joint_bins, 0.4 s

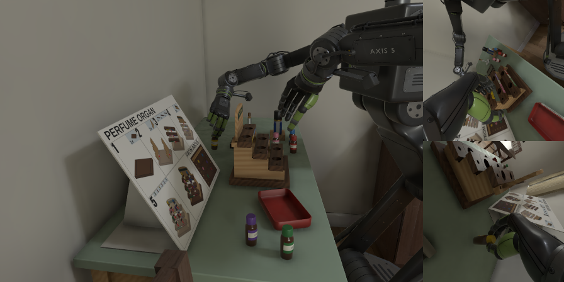R joints 63 53 -75 90 99 -45 -76, 538 -197 870, 42 1 -91, -3 100 0, 13, tips 15 33 124, 24 62 125, 7 60 125, -10 40 62, -21 39 56. L joints 89 72 -93 131 109 -46 -68, 356 146 993, 39 -17 -90, 33 94 -3, 53, tips 15 -13 125, 21 -81 126, 4 -80 125, -12 -81 122, -27 -83 109. Torso joints 431. Base. Camera 594 846 1185, -4 -95 -31, -100 5 -4

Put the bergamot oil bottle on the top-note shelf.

131 130 130 131 128 124 132 0 128 128 128 128 128 128 128 128 128 128 128 125 129 129 127 128 128 128 128 128 128 128 139 128 128 128 128 128 128 128 128 128 128 128 128 128 128 128 128 128 128 128
